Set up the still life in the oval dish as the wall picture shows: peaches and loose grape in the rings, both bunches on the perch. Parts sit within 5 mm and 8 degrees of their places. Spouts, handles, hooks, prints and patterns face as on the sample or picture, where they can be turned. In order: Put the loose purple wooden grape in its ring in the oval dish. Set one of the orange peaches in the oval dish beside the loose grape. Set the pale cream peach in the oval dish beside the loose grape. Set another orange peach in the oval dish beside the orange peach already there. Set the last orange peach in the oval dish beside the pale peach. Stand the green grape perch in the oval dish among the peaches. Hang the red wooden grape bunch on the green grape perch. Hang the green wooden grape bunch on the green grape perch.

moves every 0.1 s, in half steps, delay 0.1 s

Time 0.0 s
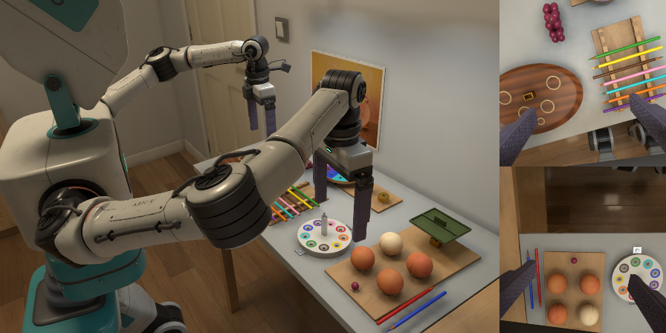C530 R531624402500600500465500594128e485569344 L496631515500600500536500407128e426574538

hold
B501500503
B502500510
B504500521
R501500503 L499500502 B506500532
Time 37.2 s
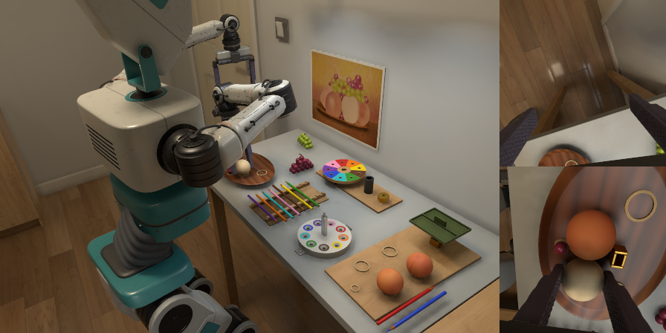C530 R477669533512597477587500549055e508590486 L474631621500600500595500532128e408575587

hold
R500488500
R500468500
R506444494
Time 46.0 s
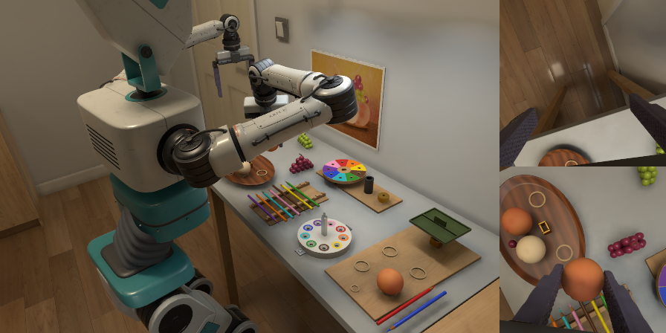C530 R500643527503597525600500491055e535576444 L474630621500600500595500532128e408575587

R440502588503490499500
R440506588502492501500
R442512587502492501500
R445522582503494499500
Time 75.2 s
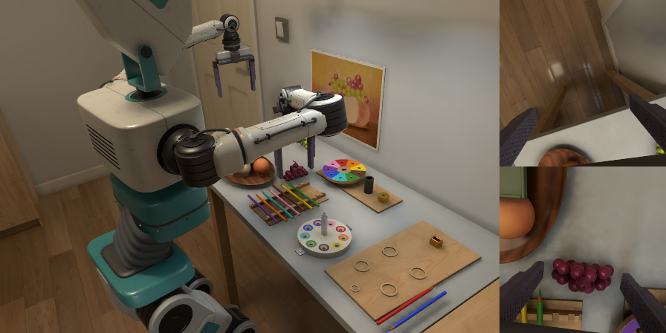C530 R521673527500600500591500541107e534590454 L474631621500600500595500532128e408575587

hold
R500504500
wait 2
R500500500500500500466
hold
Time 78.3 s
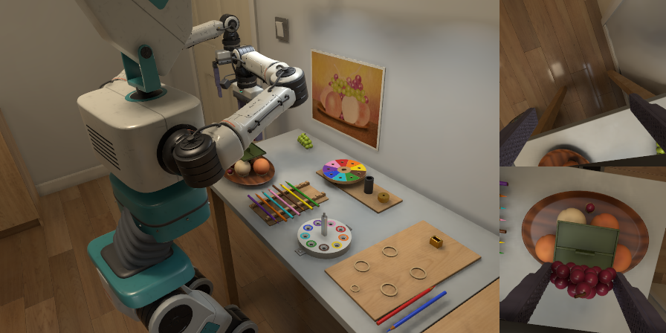C530 R487644548500600500450500587085e515581478 L474631621500600500595500532128e408575587

hold
hold
R501516498
R501534498499500497500
R500546500
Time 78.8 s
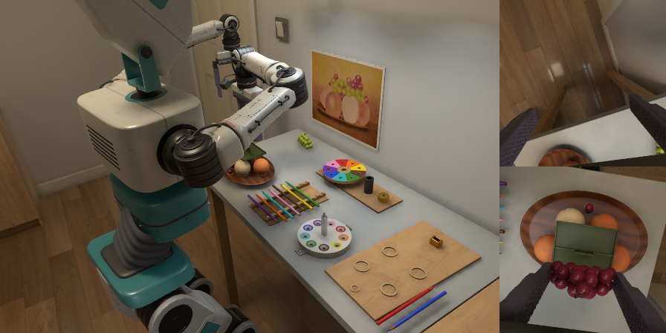C530 R487645548499600500451499587085e515581478 L474631621500600500595500532128e408575587

R500546500500500500500
R500538500
R500526500
R500514500
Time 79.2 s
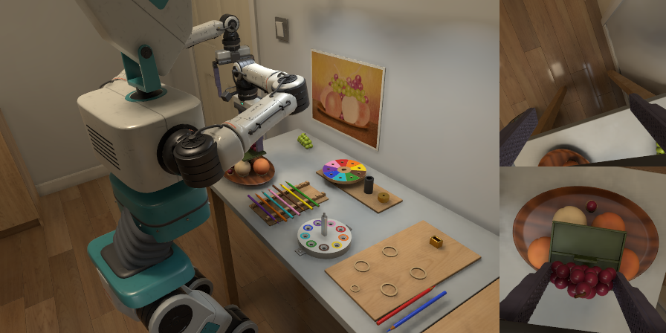C530 R487655548500600500451500587085e516586479 L474631621500600500595500532128e408575587

hold
hold
R500498500
R500498500500500500514
hold
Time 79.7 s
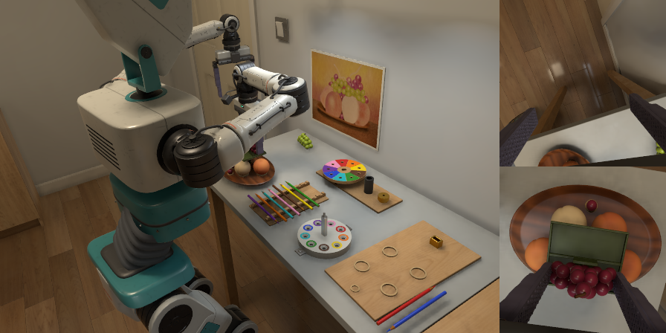C530 R487656548500600500451500587085e516587479 L474631621500600500595500532128e408575587

hold
R500500500
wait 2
R500498500 L503500499
R500482500 L517504491498496499500
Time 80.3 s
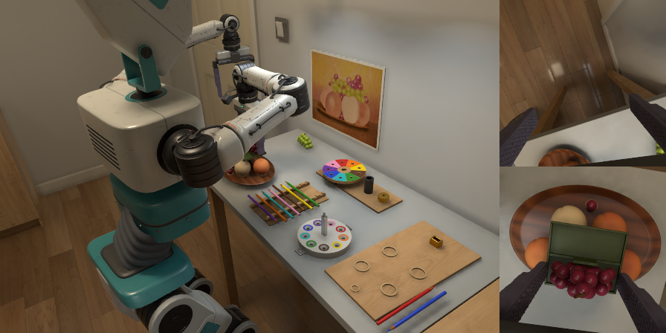C530 R487656548500600500451500587099e516587479 L474631621500600500595500532128e408575587

R501460498 L531510481498490499478
R506438485 L550516468495474497500
R511426467 L566520459491456495500
R520440440e534458451 L576520453490446494500
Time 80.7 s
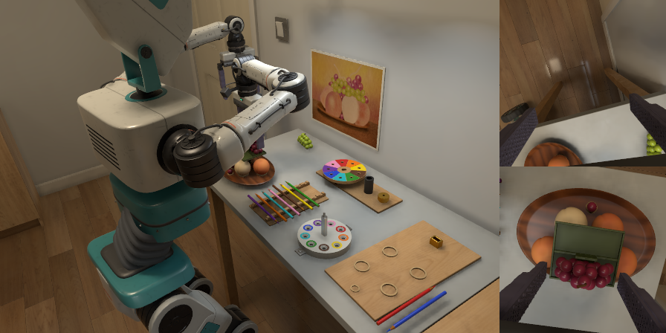C530 R487648547500600500451500587099e517583477 L480633617501600498591500541128e413576586

R528460417e550470432 L579520453490444492500
R533476404 L580522455492442489500
R535486400 L580522455492442489500
R533494399 L580522455492442489500
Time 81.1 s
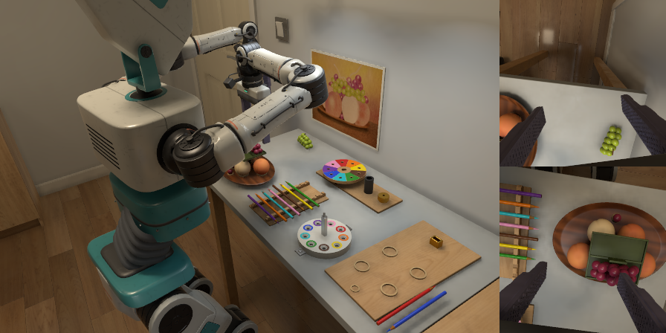C530 R493638530500600501451499587099e526576463 L497637607509599493566500575106e423579582

R533500399 L580522455493442487500
R533502399 L579522457496442486500
R533502399 L578522459497442485500
R534502402e519506401 L577526460499442486500
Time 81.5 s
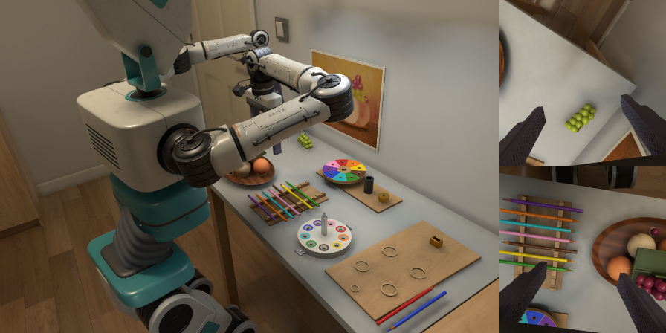C530 R500637509500600501451499587099e536577442 L515642597520598494528500596106e430582578

R531502407 L576530462501442487500
R525500427 L572534465501444487500
R517500450 L563538469501450487500
R508502477 L543540480502468492500
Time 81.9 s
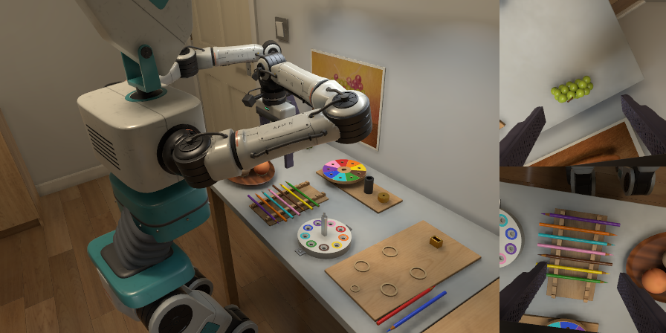C530 R507637489500600501451499587099e539579422 L531649588530595505485500599106e437584573

R501502494 L525536489502484497500
R500500500 L512520495
hold
hold
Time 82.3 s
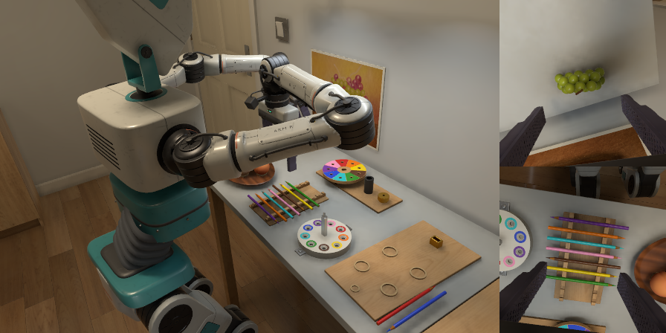C530 R508637486500600500451500587099e539580419 L538656585532594511469500595106e442587569

hold
L498514499
L498532499498502499500
L497554501
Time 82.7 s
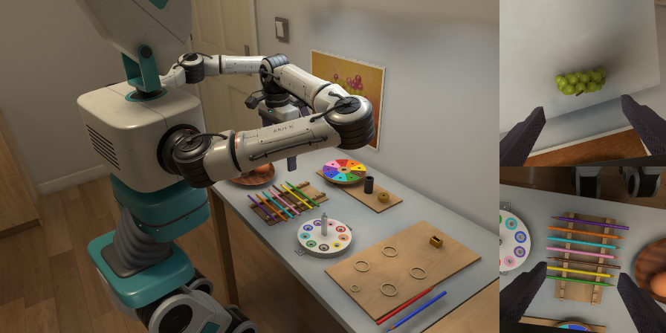C530 R508637486500600500451500587099e539580419 L538658585532594511469500595106e441587569

L499564502
L500558500
L500546500
L500532500
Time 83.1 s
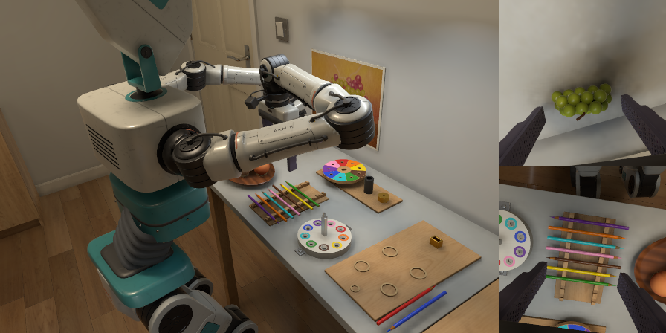C530 R508637486500600500451500587099e539580419 L538670585533594510470500595106e442594570

L500524500
L500512500
hold
hold
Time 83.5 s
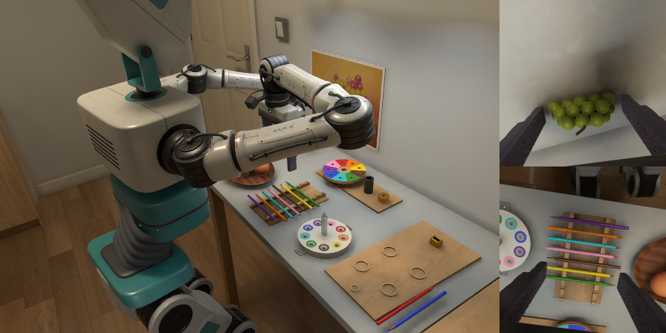C530 R508637486500600500451500587099e539580419 L537675585533594510470500595106e442597569

L500500500500500500467
hold
hold
hold
hold
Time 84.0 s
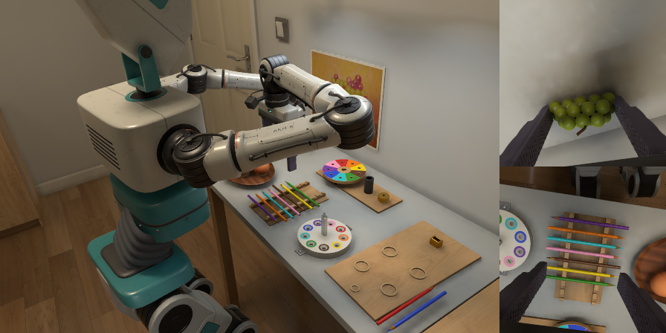C530 R508637486500600500451500587099e539580419 L538675585533594510470500595085e442597569

hold
L500496500
Re500500500 L500482500e500482500
L501464498
L499440497500510500500
L497422496500522500500
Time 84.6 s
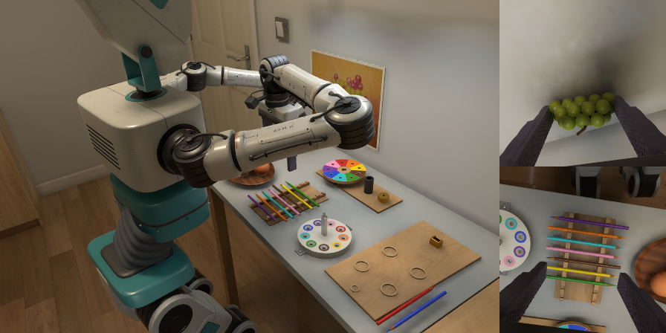C530 R508637486500600500451500587099e539580419 L538671585533594510470500595085e442594569

L494420494500538500500
L491432488500554500500
L486440483500560500500
L483442481500562500500
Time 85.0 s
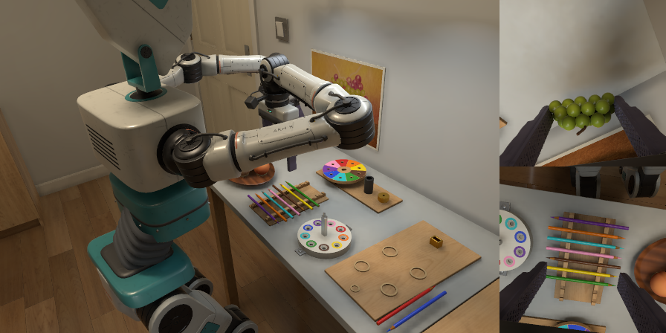C530 R508637486500600500451500587099e539580419 L536655583535594501497500600085e439587572

L476446477500562500500
L469452474499562502500
L464456471499562502500
L459462466500562500500
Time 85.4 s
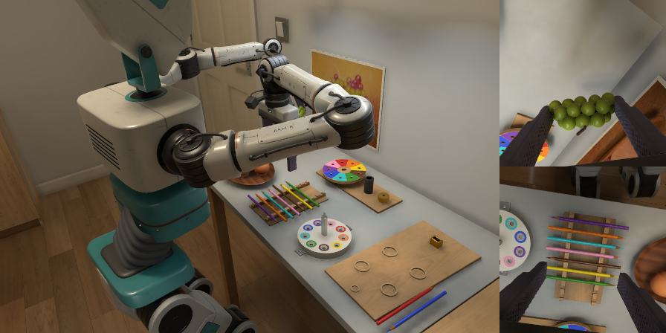C530 R508637486500600500451500587099e539580419 L531643578531594485543500590085e437584573

L453470465500562500500
L450476463500562500500
L448482462500562500500
L446488461499562502500
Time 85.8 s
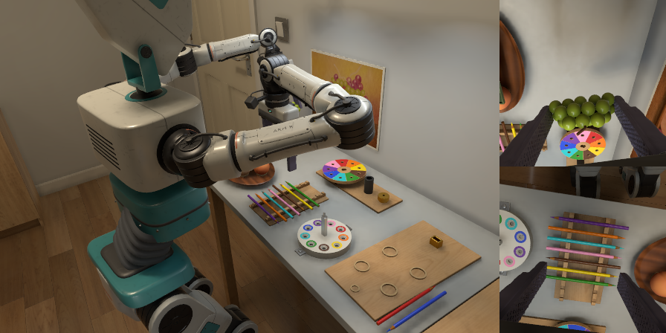C530 R508637486500600500451500587099e539580419 L521636571522594473579499561085e434583575

L445492463499562502500
L445496463499562502500
L445498463500562500500
L445500463500562500500
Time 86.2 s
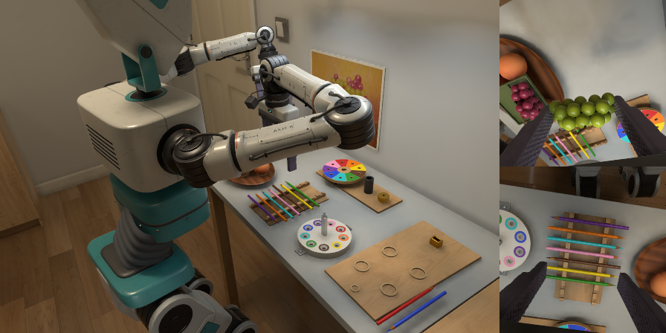C530 R508637486500600500451500587099e539580419 L509634562507594466598500518085e431582577

L443502463499562502500
L444502464499560502500e494494503
L445504467500560500500
L445504467502562501500
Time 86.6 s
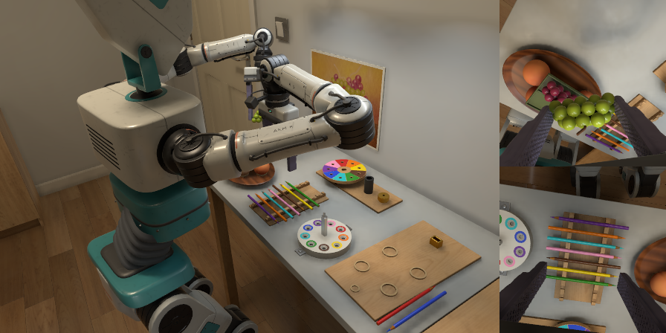C530 R508637486500600500451500587099e539580419 L497634554491594467596500472085e429582579

L445508467501562503500e496492500
L447510468499560502500e496484500
L447516468499558502500e492490502
L450524470500554500500e493486501
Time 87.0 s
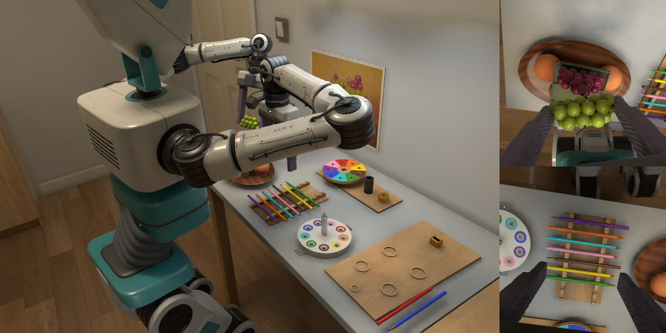C530 R508637486500600500451500587099e539580419 L485636547477594475573500431085e428580579

L463530480500538500500e492492502
L477532487499518502500e495506504
L490522494499506502500
hold
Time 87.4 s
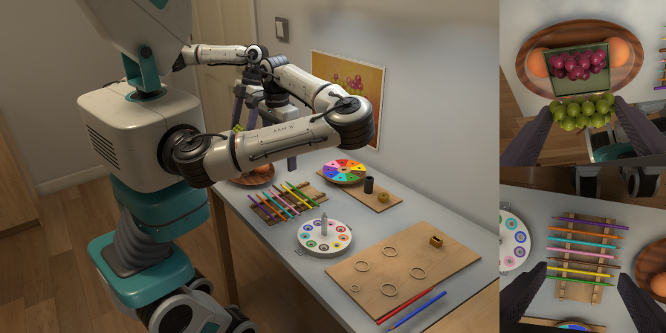C530 R508637486500600500451500587099e539580419 L477642542470594483550500413085e426580580

L501500498
hold
L500502500
L500516500
L500534500
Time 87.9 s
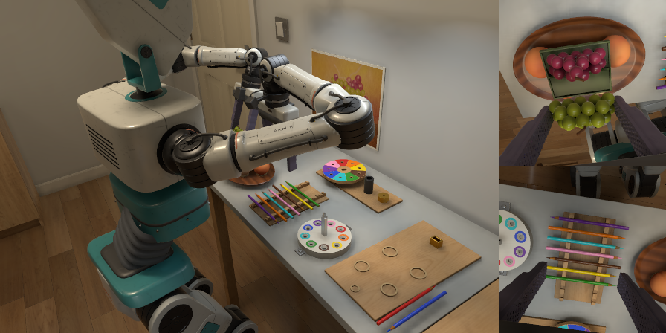C530 R508637486500600500451500587099e539580419 L476643542470594483549500413085e426580580

L500544500
L500546500
L500538500
L500526500
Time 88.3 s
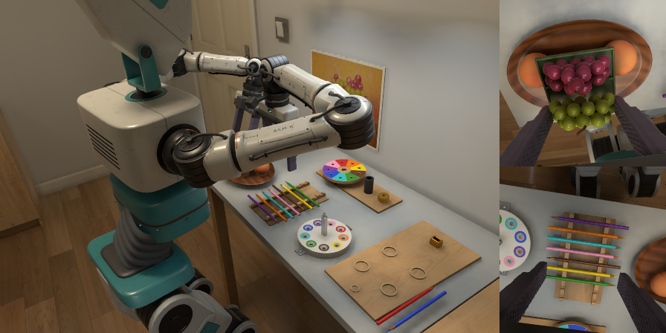C530 R508637486500600500451500587099e539580419 L476652542470594483549500413085e427585581

L502514501
L500504500
hold
hold
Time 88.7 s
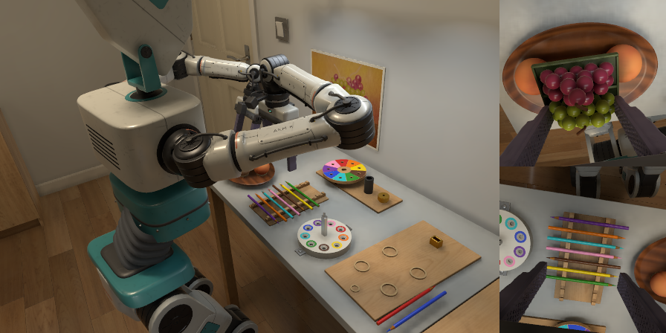C530 R508637486500600500451500587099e539580419 L476655542470594483549500413085e427587581

L500500500498500499514
hold
L500500500500500500500
hold
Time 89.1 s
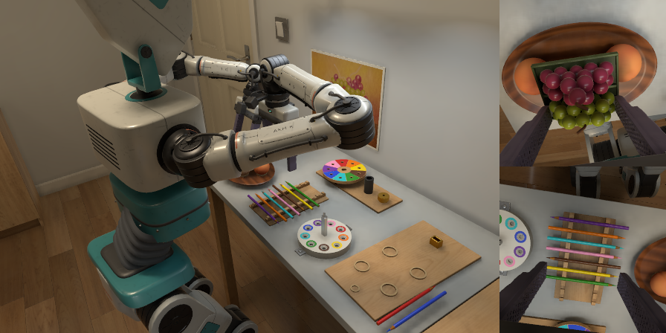C530 R508637486500600500451500587099e539580419 L476655542470594483549500413098e427587581

L500496500
L500482500
L500464500
L500440500
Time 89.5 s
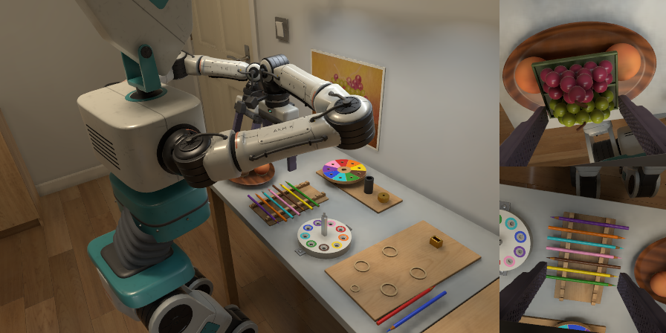C530 R508637486500600500451500587099e539580419 L476654542470594483549500413099e427586581

L499422502501500498500e491454495
L489414499506500490500
L474416497511500481500
L450436495514500476500
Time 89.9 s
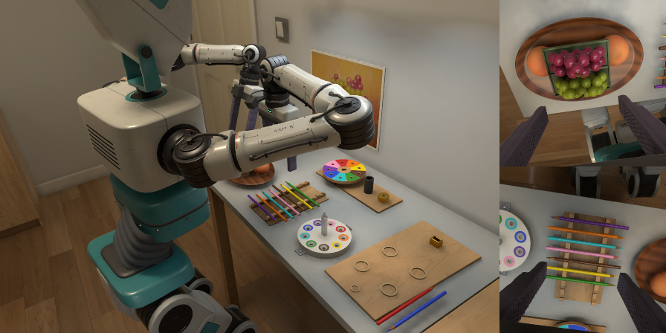C530 R508637486500600500451500587099e539580419 L476638542474595485549500413099e424577581

L429460492514500476500
L421482490514500476500
L423496489512500479500
L437502490508500486500
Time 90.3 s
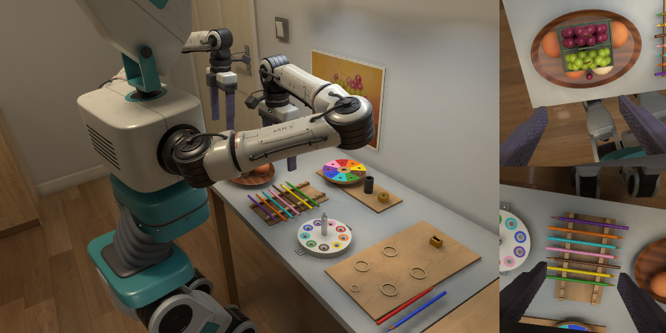C530 R508637486500600500451500587099e539580419 L462628541493600496549500413099e406570586

L456502492504500493500e459494504
L479500497
L494500499
hold
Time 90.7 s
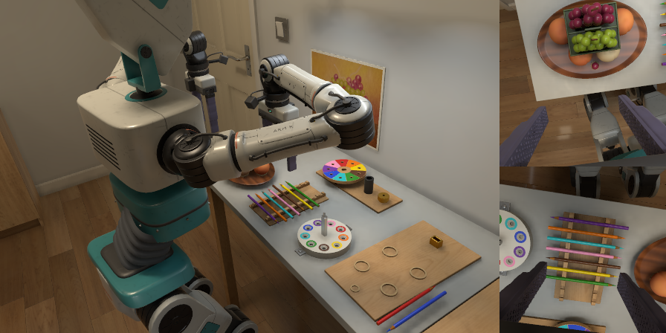C530 R508637486500600500451500587099e539580419 L452628539501600500549500413099e395569588

hold
hold
hold
hold
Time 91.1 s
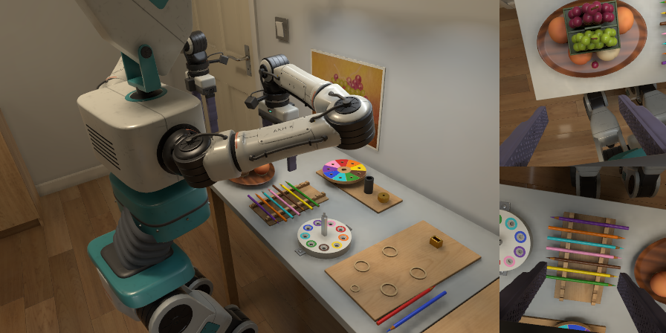C530 R508637486500600500451500587099e539580419 L452628539500600500549500413099e395569588

hold
hold
hold
hold
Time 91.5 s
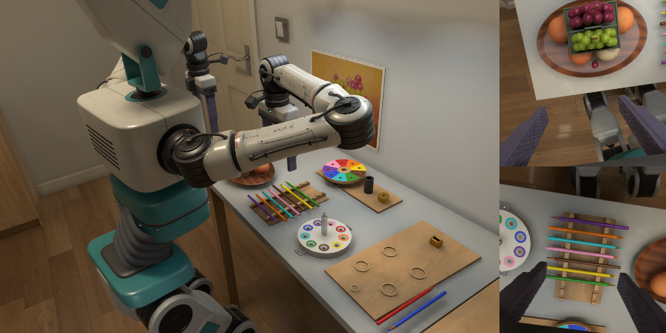C530 R508637486500600500451500587099e539580419 L452628539500600500549500413099e395569588

hold
hold
hold
hold
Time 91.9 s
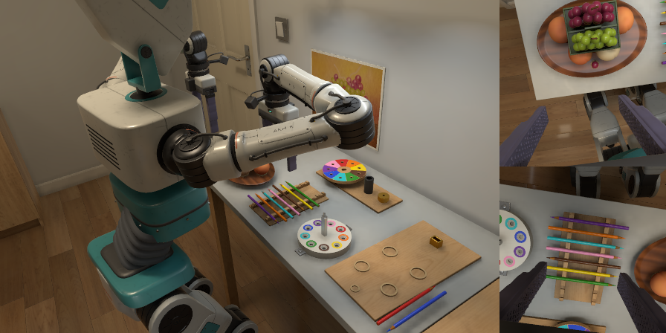C530 R508637486500600500451500587099e539580419 L452628539500600500549500413099e395569588

done
